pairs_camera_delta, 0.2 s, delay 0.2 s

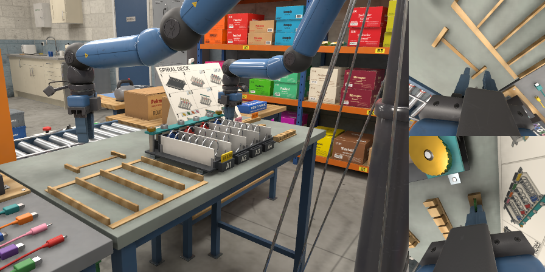R 107 -65 1467, -1 96 27, -77 -18 61, 4. L -340 1 983, -1 96 26, -7 26 -96, 33. Base. Camera 1219, 1 -96 -27

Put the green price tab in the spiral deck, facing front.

R: position x=+0 y=-26 z=-8 grip=-4 | base forward=+0 left=+0 turn_left=+0.0
